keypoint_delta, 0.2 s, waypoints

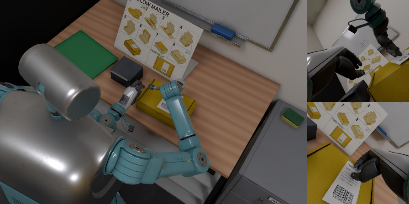R 146 1145 804, -3 100 8, 54 -5 84, 18, tips 15 30 124, 21 62 125, 3 65 126. L -8 1106 800, 45 50 74, -26 87 -43, 14, tips 15 -32 124, 21 -61 125, 4 -61 125. Base. Camera 1991, 4 83 55, 100 -4 0

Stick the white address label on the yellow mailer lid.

R492507488504499504495501490t501507499i500495499m501497499 L501500500t500500500i500500501m500501500 B500500500
